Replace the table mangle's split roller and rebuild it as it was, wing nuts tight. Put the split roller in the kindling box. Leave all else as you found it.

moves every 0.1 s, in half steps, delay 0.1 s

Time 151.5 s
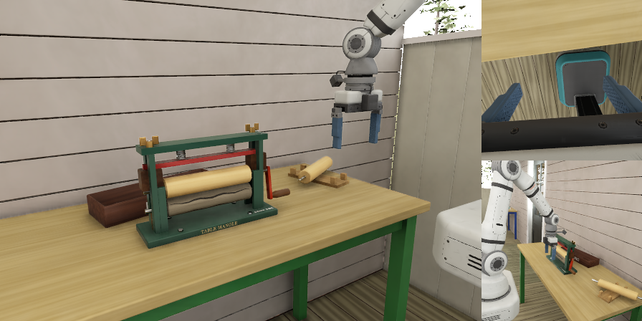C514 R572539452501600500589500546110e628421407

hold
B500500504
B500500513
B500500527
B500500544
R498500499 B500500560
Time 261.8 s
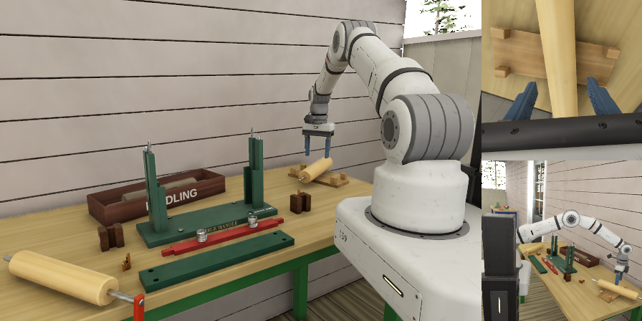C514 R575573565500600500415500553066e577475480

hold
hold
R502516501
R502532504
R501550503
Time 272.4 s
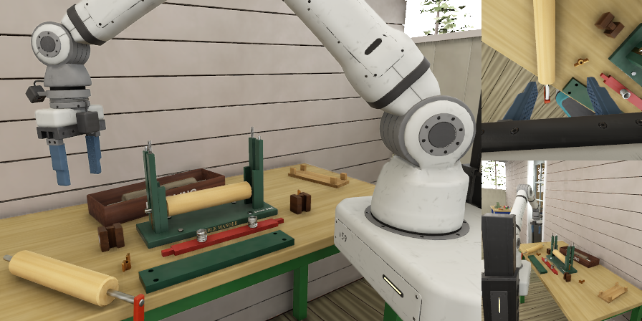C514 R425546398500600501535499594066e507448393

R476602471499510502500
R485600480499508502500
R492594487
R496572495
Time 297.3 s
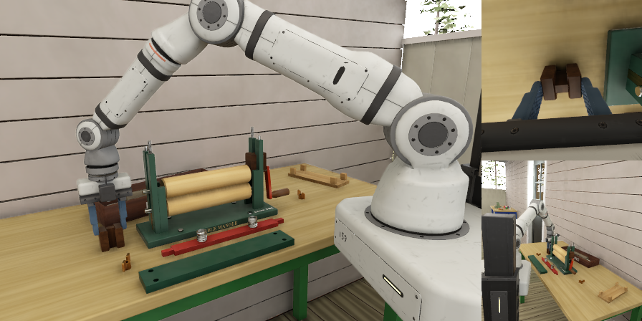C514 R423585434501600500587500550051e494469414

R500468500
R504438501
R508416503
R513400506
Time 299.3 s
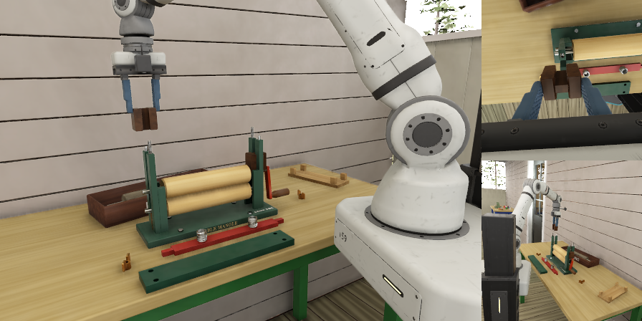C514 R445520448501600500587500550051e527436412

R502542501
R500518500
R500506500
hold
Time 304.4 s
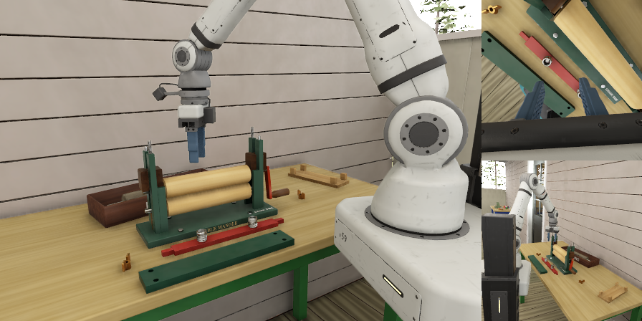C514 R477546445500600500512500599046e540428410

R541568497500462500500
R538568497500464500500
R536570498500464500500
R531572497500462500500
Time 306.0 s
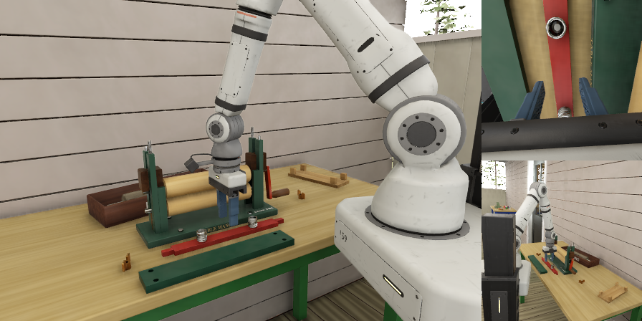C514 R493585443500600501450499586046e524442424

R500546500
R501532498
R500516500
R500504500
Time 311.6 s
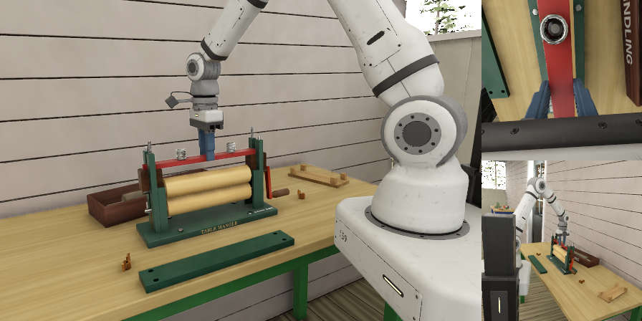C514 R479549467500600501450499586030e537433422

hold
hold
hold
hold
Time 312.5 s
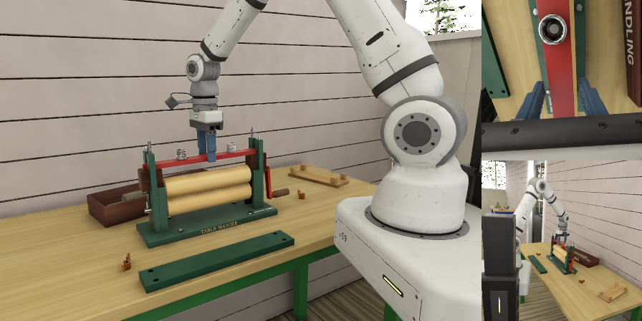C514 R479550467501600500450500586046e537433422

R506456480
R510452461
R515472433
R521502410
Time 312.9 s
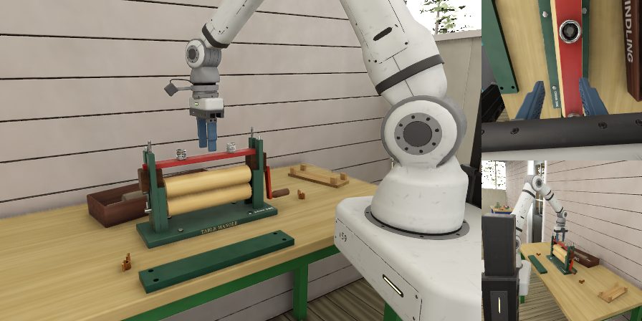C514 R480541461500600501450500586046e541430417

R522526404
R523540407500500500527
R521552413
R519562416
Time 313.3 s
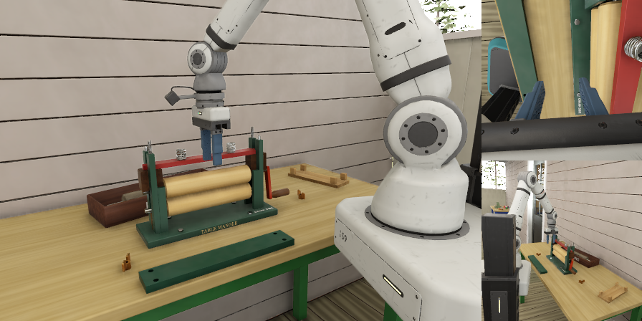C514 R485547441500600501450499586046e546426408

R518568420
R517574426
R515582435
R511586445
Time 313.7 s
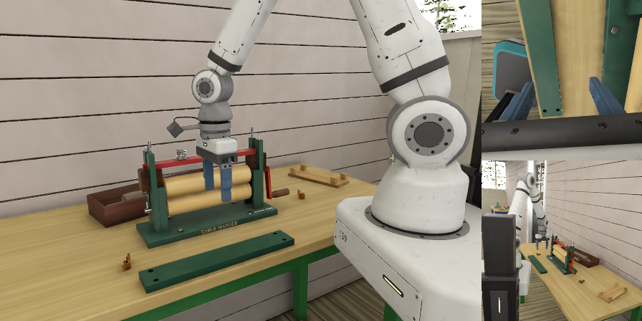C514 R488562425501600501450499586073e541427405

R509588458
R506582470
R504564483
R502540494
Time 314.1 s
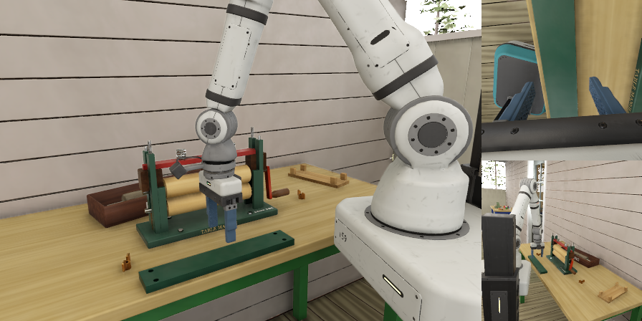C514 R490582416501600501450500586073e524436406

R500518500
hold
hold
hold
hold
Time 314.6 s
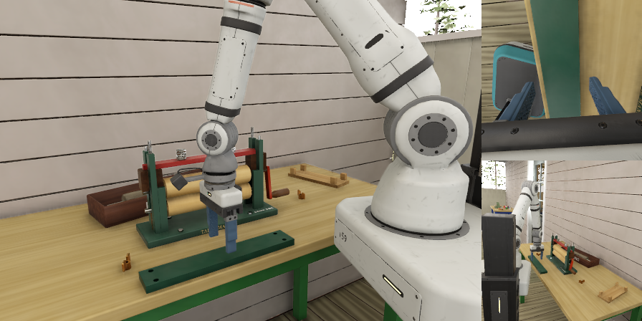C514 R490584416500600501450500586073e521438406

R502508501
R502520501
R502534501
R502542501
R502538501
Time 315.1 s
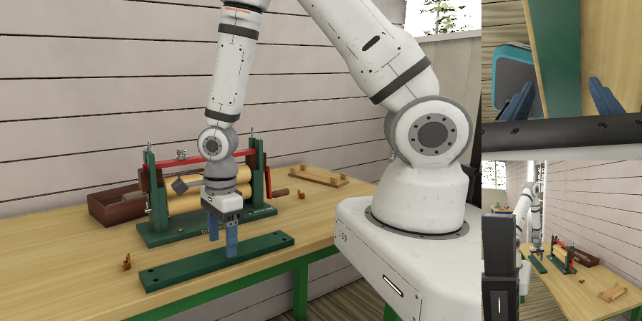C514 R491588416500600501450500586073e518440408

R500526500
R500512500
hold
hold
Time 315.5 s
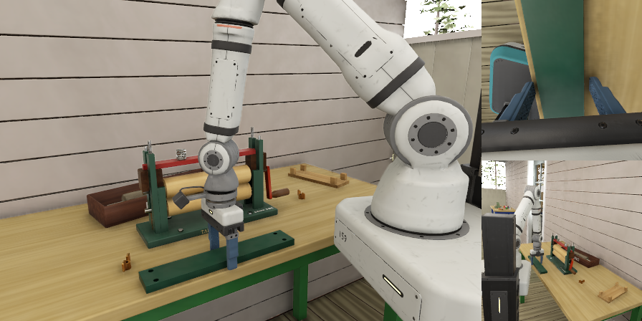C514 R491594416500600501450500586073e513445409

R501500498500502500474
hold
R500500500500500500500
hold
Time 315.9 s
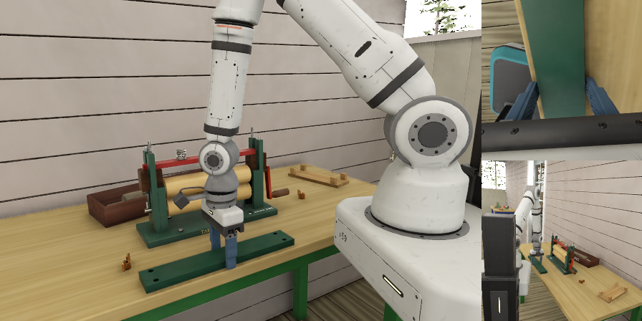C514 R491594416500600501450500587057e513445409

hold
R500498500
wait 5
R500496500
hold
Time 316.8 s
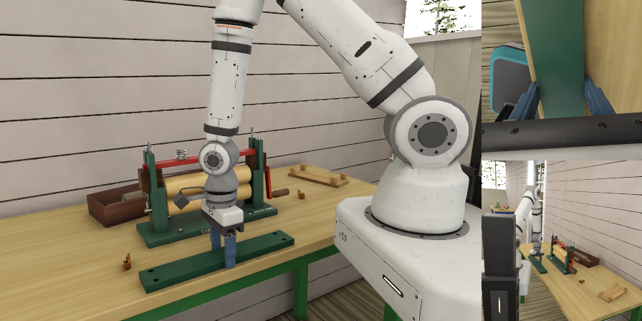C514 R491594416500600501450500587057e513445409

hold
hold
R500486500
R502468501
R501442503
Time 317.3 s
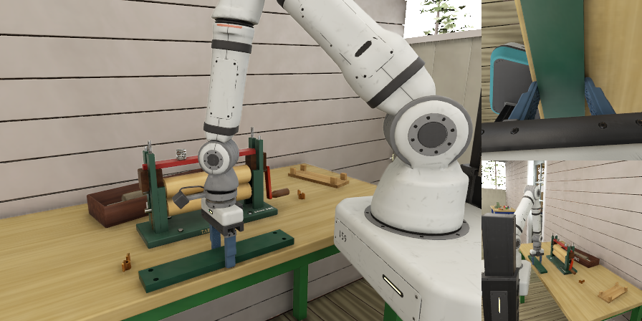C514 R491593416501600501450500587057e514444409

R499418504
R498402511
R499398516
R495398525
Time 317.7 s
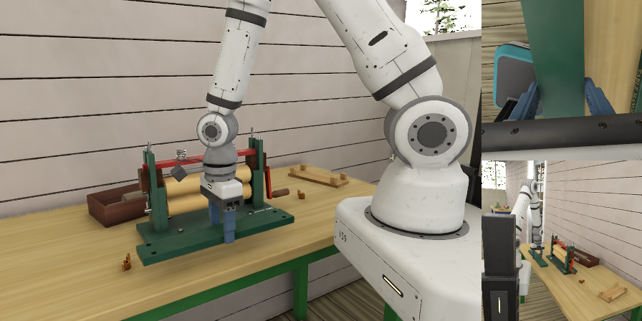C514 R491577417500600501450500587057e528434406

R491400530
R491404538
R488406545
R487410554
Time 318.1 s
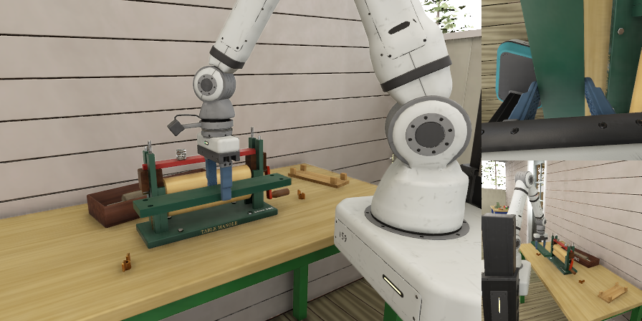C514 R489556424500600501450500587057e544425402

R485416560
R484422566
R480426571
R480434579
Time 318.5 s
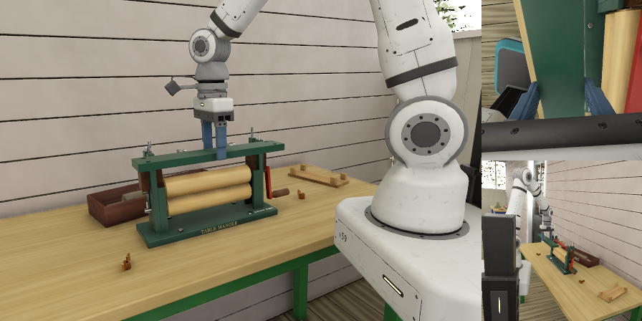C514 R486538437500600500450500587057e552423403

R479442583
R478454589
R477466591
R481490577
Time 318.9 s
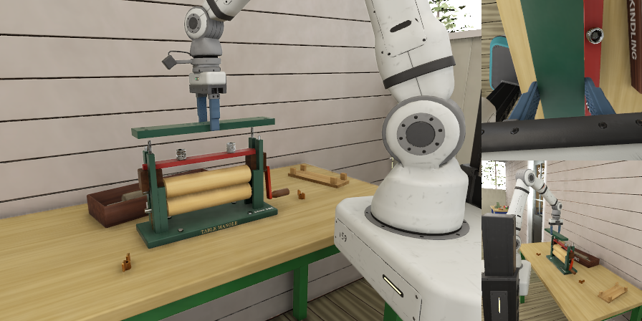C514 R482526454501600500450500587057e551424408

R486512559
R493526532
R498528511
R500516500
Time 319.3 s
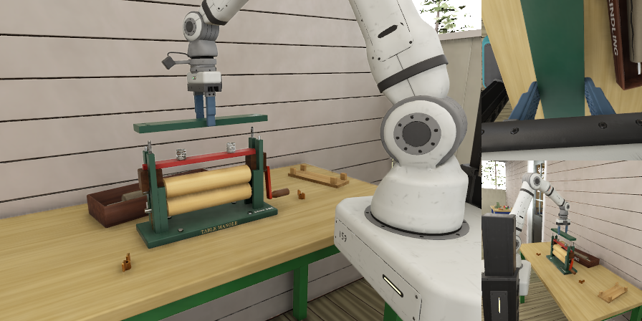C514 R479527467501600500450500587057e545428415

hold
hold
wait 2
R501504498
R501510498
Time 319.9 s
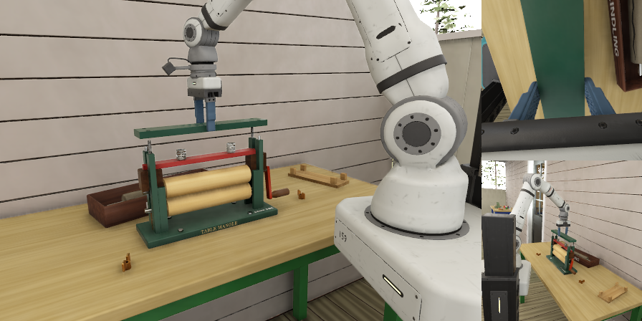C514 R479529467500600501450500587057e544428416

R501514498
R500512500
R500506500
hold
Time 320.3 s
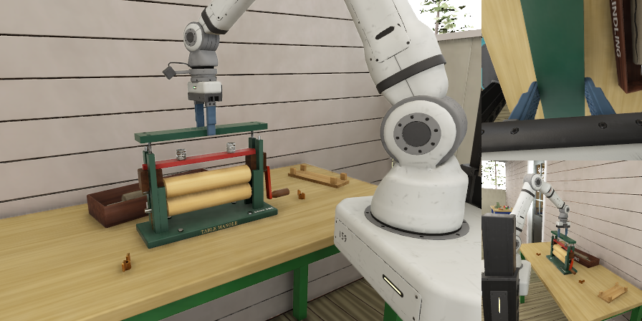C514 R479532467500600501450500587057e543429416

hold
R502506501
R502516501
R500524500
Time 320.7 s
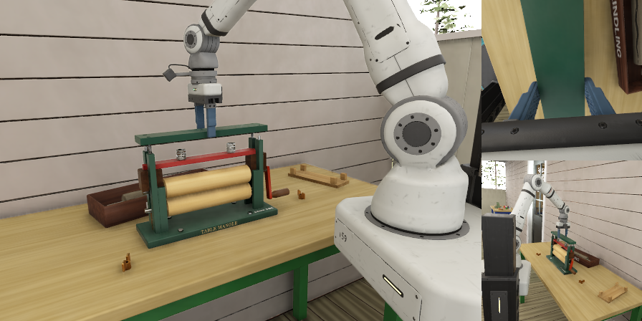C514 R479534467501600501450500587057e543429417

R500526500
R500520500
R500514500
hold
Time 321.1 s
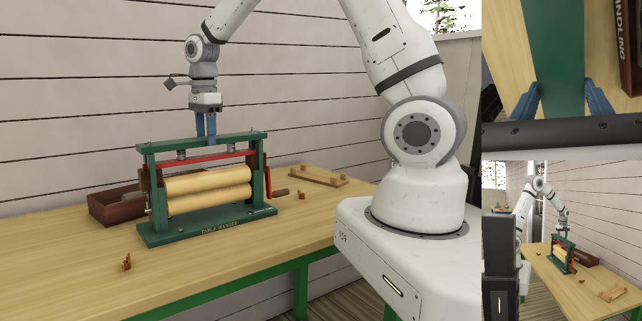C514 R479539467500600501450500587057e541430419

R501502498
hold
hold
R500504500500500500516
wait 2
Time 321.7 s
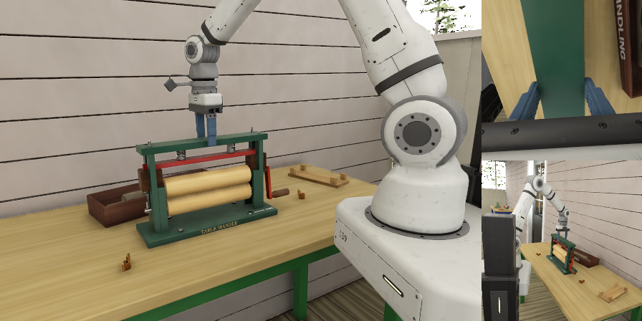C514 R479539467500600501450500587058e541430418

hold
hold
hold
hold
hold
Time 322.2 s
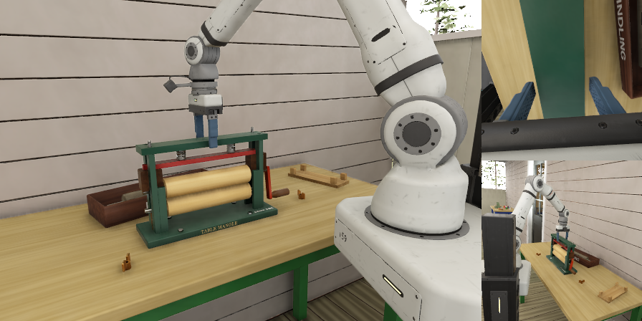C514 R479540467500600501450500587073e541430419

R500484500
R503466502
R516440509500502500500
R534424518
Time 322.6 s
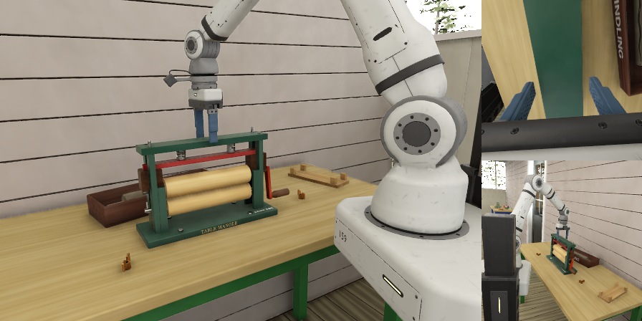C514 R480533468500600501451500587073e544428417

R558432535500504500500
R581454548500506500500
R592478556500508500500
R596496558500508500500
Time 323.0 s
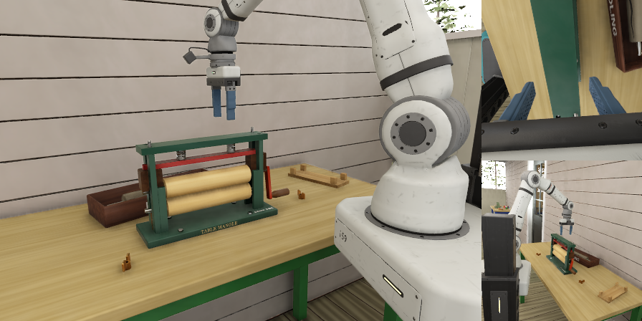C514 R496522477500600501454499589073e554425415

R596514558501506498500
R594526557501506498483
R591536555501506498500
R589544554500506500500
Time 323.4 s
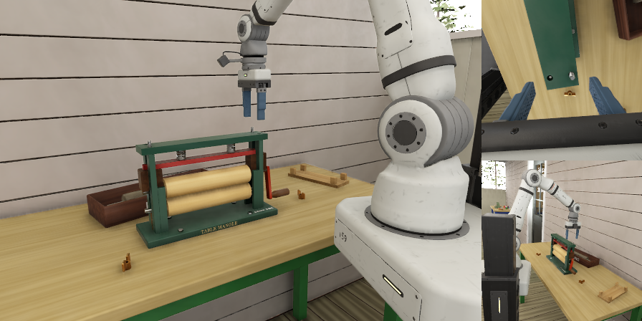C514 R516527489500600501458499591071e560425419

R586554552500506500500
R581562551501506498500
R575570546501506498500
R570576543501506498500
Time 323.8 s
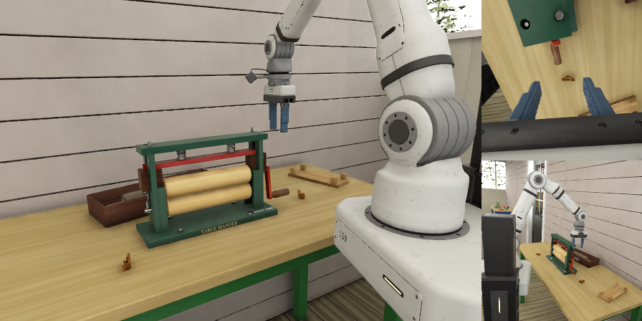C514 R531538498500600500462500592056e562426425

R563584539
R557590534501504498500
R547598527
R537602523500502500500
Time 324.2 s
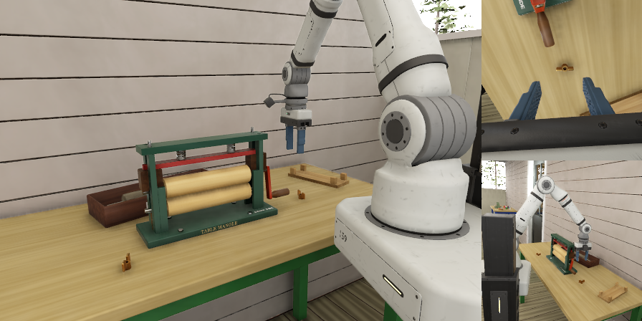C514 R546559507500600500465500594056e563435443

R526602518500502500500
R518594512
R508572506
R503546502
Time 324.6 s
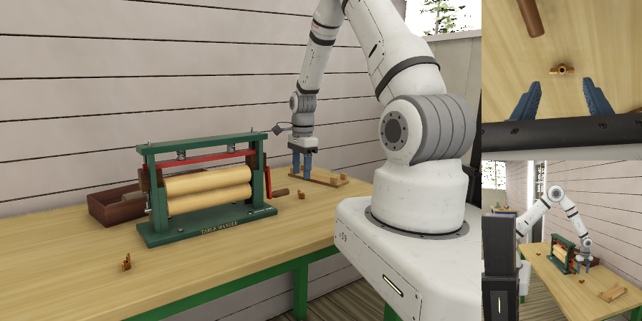C514 R550578509500600500466500594056e563443453

R500522500
hold
hold
hold
R500510500500506500500
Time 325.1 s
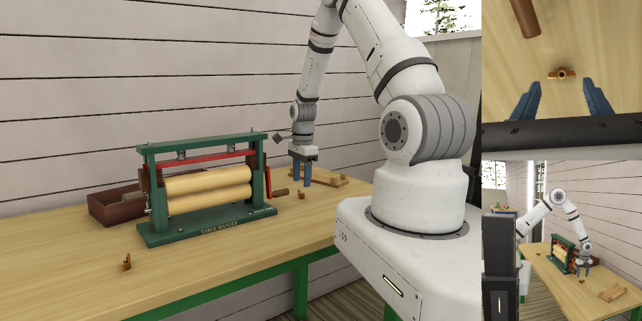C514 R550582509500600500466500594056e562446457

R500522500500512500500
R500540500500510500500
R500550500
R500546500500502500500
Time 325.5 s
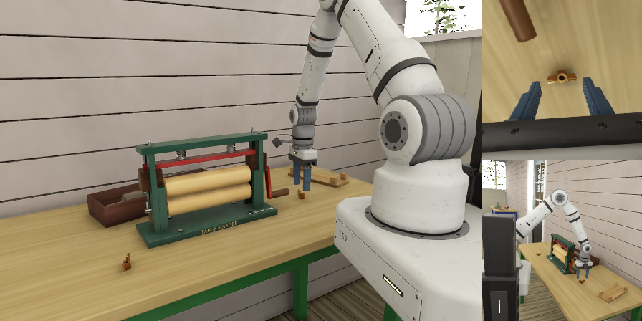C514 R550586509500600500471500596056e562449460

R502530501
R500514500
R500504500
hold
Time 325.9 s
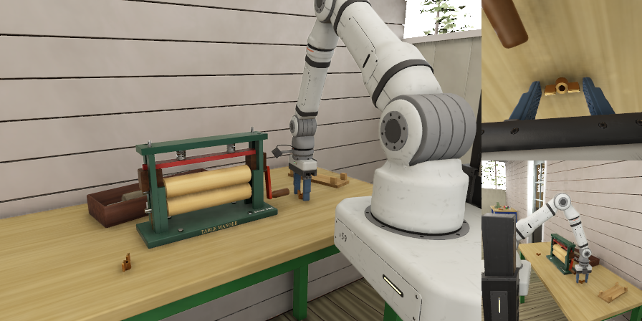C514 R550594509500600500472500596056e561454464

R500500500500500500478
hold
hold
hold
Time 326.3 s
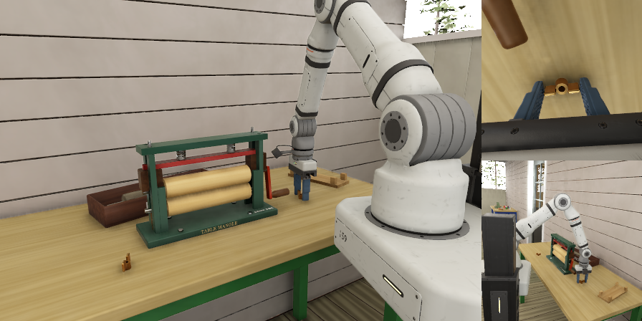C514 R550594510500600500472500596045e561454464

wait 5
R500502500
hold
hold
R500488500500498500500
R498470499500496500500
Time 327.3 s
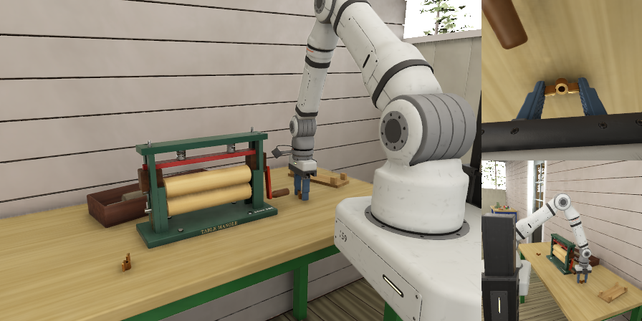C514 R550594509500600500472500596044e561454464

R497444498500486500500
R493424495500474500500
R487412494500466500500
R481408489500464500500
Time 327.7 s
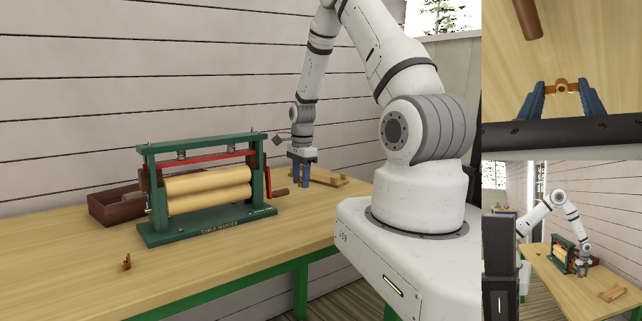C514 R549578509500600500456500590044e562444455

R473408486500464500500
R467408485500464500500
R462412481500464500500
R458416481500464500500
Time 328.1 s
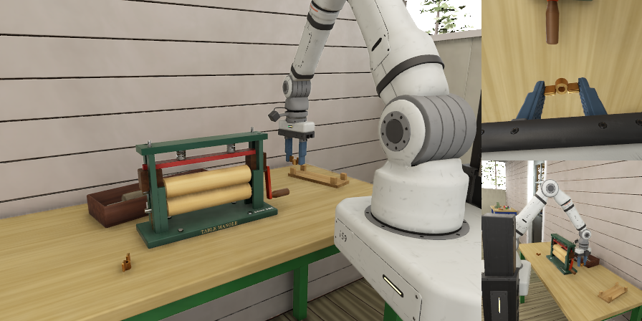C514 R542559506500600501434499575044e562434441

R453418477500464500500
R449422475500464500500
R444426472498464499500
R442428472498464499500
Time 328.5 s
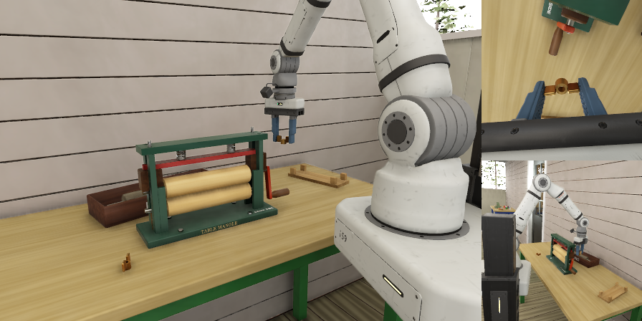C514 R531542500500600501416500555044e561429430

R437432471499466502500
R435436468499466502500
R435442468500466500500
R437452469500468500500
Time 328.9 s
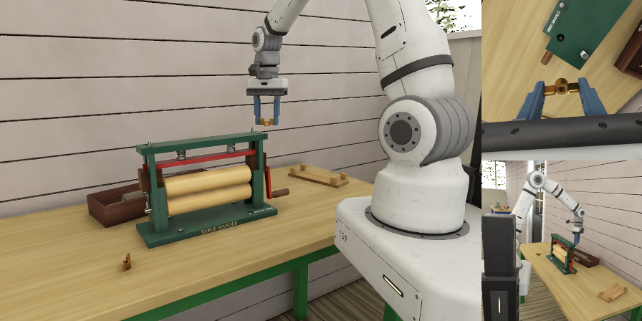C514 R517528494500600501405500531044e559426422

R451478476499476502500
R469504486499486502500
R486522495500494500500
R496526499500498500500
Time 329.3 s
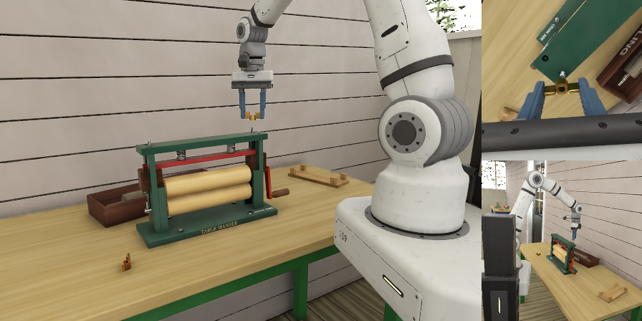C514 R510526490500600501402500519044e557426421

R500518500
hold
hold
hold
R500504500
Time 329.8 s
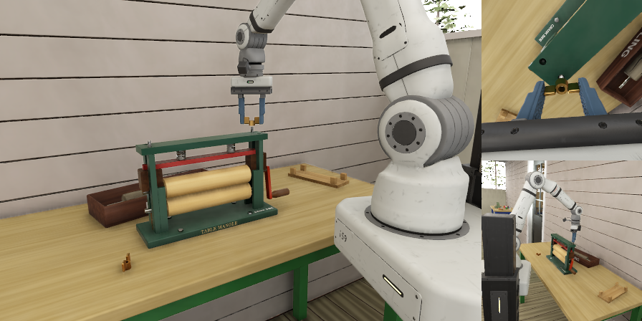C514 R510530490500600501402500519044e556426422

R500510500
R500514500
R500516500
R500514500
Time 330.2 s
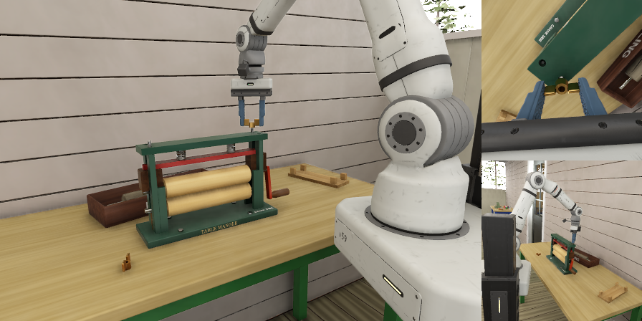C514 R510532490500600501402500519044e555427423

R500512500
hold
R500504500
hold
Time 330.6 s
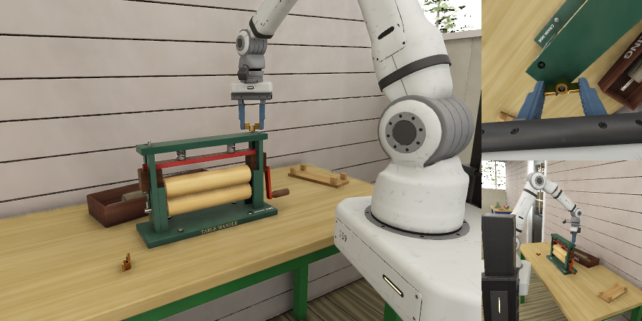C514 R510534490500600500402500519044e555427424

hold
R500504500500544500500
R500504500500590500500
R500504500500610500500
R500504500500610500500
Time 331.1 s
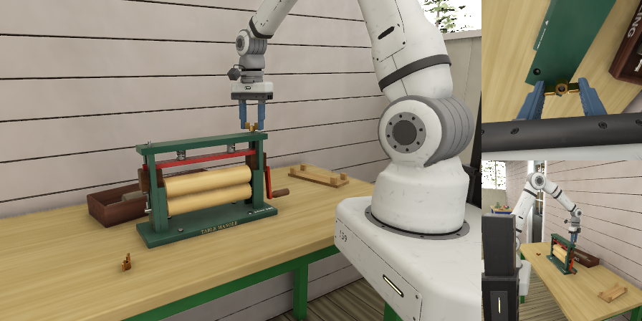C514 R510534490500600501424500565044e555427424

R500504500500610500500
R500504500499612502500
R500504500499612502500
R500504500499604502500
